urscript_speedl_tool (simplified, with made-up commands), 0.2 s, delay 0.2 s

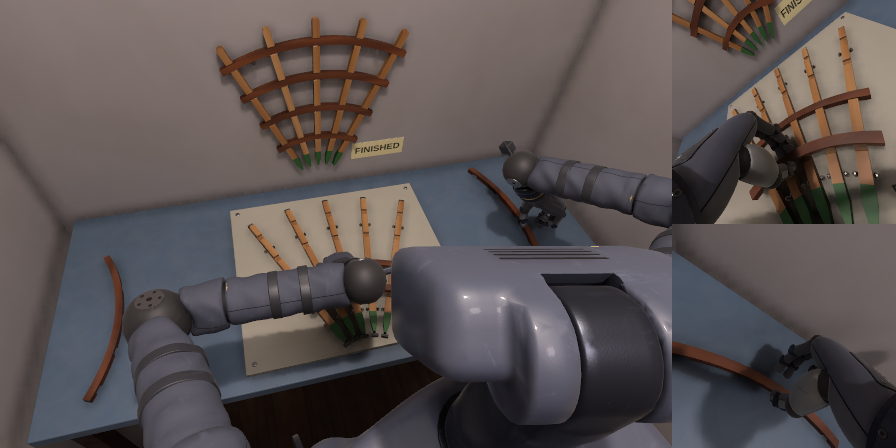R 491 772 674, 0 100 0, 99 0 13, 24, tips 15 27 125, 24 67 125, 7 66 125, -10 40 66, -21 39 59. L 32 758 469, 0 100 0, 33 1 -94, 9, tips 15 -35 125, 23 -59 125, 7 -59 126, -10 -42 56, -22 -41 51. Base. Camera 796, 1 76 65, 100 -2 0

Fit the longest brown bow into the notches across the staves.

right: speedl(in_tool([0.001, 0.000, 0.008, 0.00, 0.00, 0.00]), a=5)
right: rq_move(189)
right: set_thumb([0.000, 0.000, 0.000])
right: set_index([0.000, 0.000, 0.000])
right: set_middle([0.000, 0.000, 0.000])
right: set_ring([0.000, 0.000, 0.000])
right: set_little([0.000, 0.000, 0.000])
left: speedl(in_tool([-0.001, -0.001, 0.003, -0.03, 0.01, 0.02]), a=5)
left: rq_move(255)
left: set_thumb([0.000, 0.000, 0.000])
left: set_index([0.000, 0.000, 0.000])
left: set_middle([0.000, 0.000, 0.000])
left: set_ring([0.000, 0.000, 0.000])
left: set_little([0.000, 0.000, 0.000])
set_base([0.000, 0.000, 0.00])
